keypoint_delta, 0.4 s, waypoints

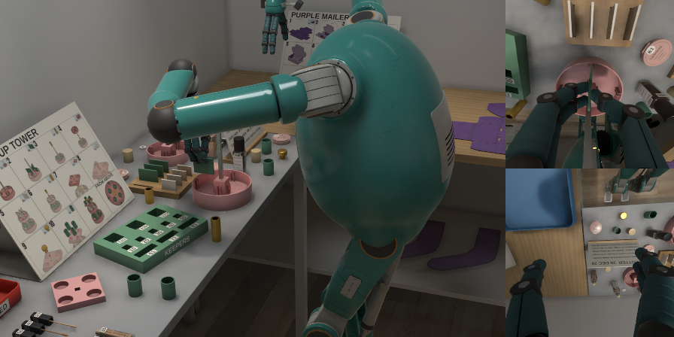R 51 603 2167, 0 100 0, -37 0 -93, 126, tips 0 -75 146, 12 74 147, -12 74 147. L -162 803 1791, 16 98 -7, 36 0 93, 0, tips 0 8 144, 12 -7 146, -12 -7 146. Base. Camera 914, -2 42 91, 100 4 0

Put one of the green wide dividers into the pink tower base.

R500500500 L502502500500500499500500499t500477486i500519491m500518491 B500500500
